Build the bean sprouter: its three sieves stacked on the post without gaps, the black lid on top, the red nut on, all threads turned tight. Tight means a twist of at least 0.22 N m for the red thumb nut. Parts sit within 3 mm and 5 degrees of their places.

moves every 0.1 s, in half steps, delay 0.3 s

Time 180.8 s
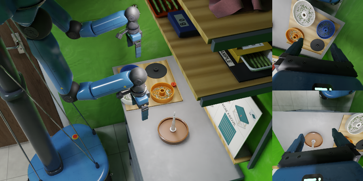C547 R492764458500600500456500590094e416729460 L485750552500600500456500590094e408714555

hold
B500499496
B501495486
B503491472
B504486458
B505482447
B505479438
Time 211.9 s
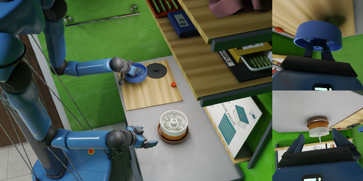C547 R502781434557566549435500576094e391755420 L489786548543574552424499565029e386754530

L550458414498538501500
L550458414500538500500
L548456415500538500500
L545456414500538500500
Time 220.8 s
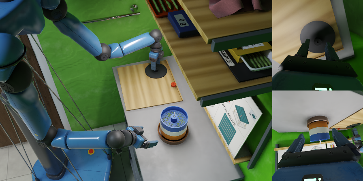C547 R502781434557566549435500576094e391755420 L516802575501600500545500589054e442743545

L500512500500500500460
L500506500500500500460
L500502500500500500460
L501500502500500500469
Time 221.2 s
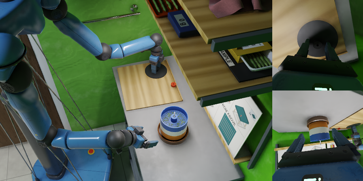C547 R502781434557566549435500576094e391755420 L516808575500600500545500589052e443743545

hold
hold
hold
hold
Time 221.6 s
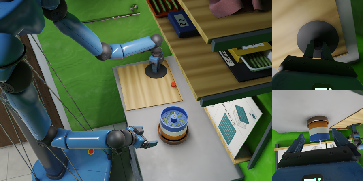C547 R502781434557566549435500576094e391755420 L517809575500600500545500589027e443743545

L499488498
L499474498
L501458491
L505448477
L512450454
L519456431
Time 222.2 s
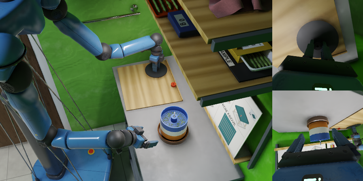C547 R502781434557566549435500576094e391755420 L517806575500600500545500589027e443743545

L523460415
L524460406
L525458403
L527456403
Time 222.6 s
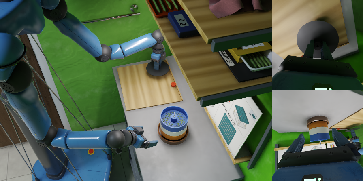C547 R502781434557566549435500576094e391755420 L520795563500600500545500589027e444744539

L527456403
L525458403
L525458403
L525458403
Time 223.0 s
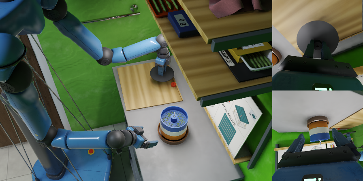C547 R502781434557566549435500576094e391755420 L526785542500600500545500589027e448742532

L525458403
L525458403
L528456405
L525456403
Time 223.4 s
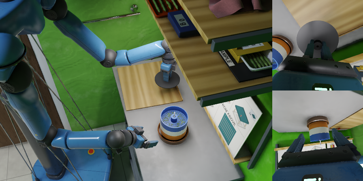C547 R502781434557566549435500576094e391755420 L531776520500600500545500589027e455737523

L523458402
L520462401
L511470398
L499480395
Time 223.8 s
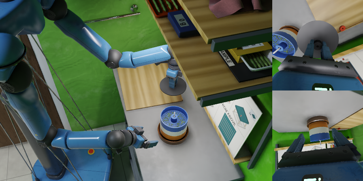C547 R502781434557566549435500576094e391755420 L537767499500600500545500589027e463729513

L488490399
L480496408
L481502424
L486510444
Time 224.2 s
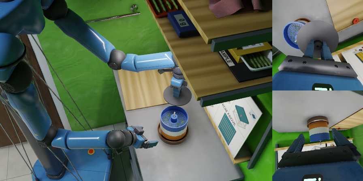C547 R503781434557566549435500576094e391755420 L538761476500600500545500589027e466722502

L491516467
L495520485
L499516496
L500510500
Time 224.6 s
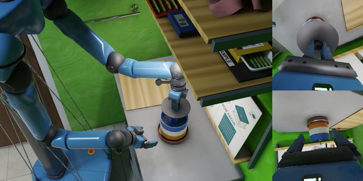C547 R502781434557566549435500576094e391755420 L535763461500600500545500589027e464721495

hold
hold
hold
hold
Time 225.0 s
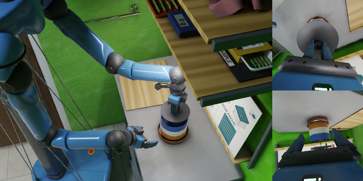C547 R503781434557566549435500576094e391755420 L534766460500600500545500589027e464721495

hold
L498506501
L496512501
L496514501
L498514501
L500510500
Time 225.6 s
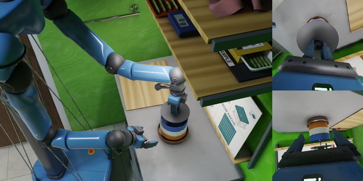C547 R502781434557566549435500576094e391755420 L534767460500600500545500589027e464722496

L501506502
hold
hold
hold
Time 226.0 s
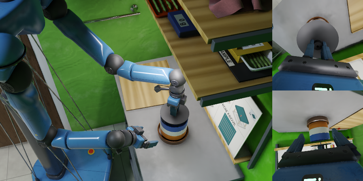C547 R502781434557566549435500576094e391755420 L534770460500600500545500589027e463722496

hold
L499498498
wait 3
L498506501
L498516501
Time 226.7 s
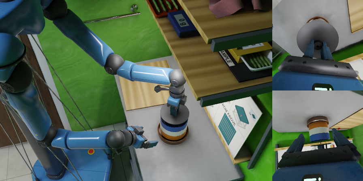C547 R502781434557566549435500576094e391755420 L534770460500600500545500589027e463722496

L500524500
L500526500
L500522500
L500516500
L500508500499500498500
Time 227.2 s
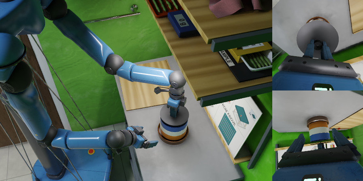C547 R502781434557566549435500576094e391755420 L534774460500600500545500589027e463723496

L498504501
hold
hold
L500504500
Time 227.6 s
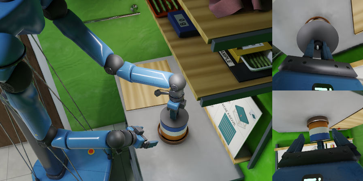C547 R502781434557566549435500576094e391755420 L534777460501600499545500589027e463723496

hold
hold
L498504501500500500527
hold
hold
